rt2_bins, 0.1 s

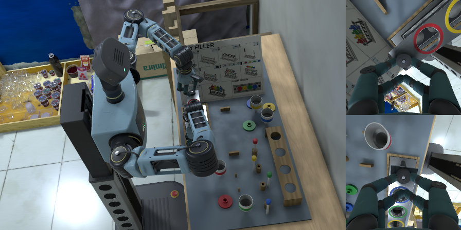R 323 -23 155, -1 0 -100, -99 -13 1, 20, tips 17 -18 130, 19 18 131, -19 6 126, -19 -4 125. L 312 283 153, -1 0 -100, -64 -77 0, 21, tips 20 19 130, 19 -18 130, -19 -5 124, -19 5 124. Base. Camera 334 -988 1601, -6 62 -79, 99 -8 -14

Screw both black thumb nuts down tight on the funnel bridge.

0 128 128 128 128 128 127 243 128 128 128 128 128 128 128 128 128 128 128 128 128 128 128 128 128 128 241 128 128 128 128 128 128 128 128 128 128 128 128 128 128 128
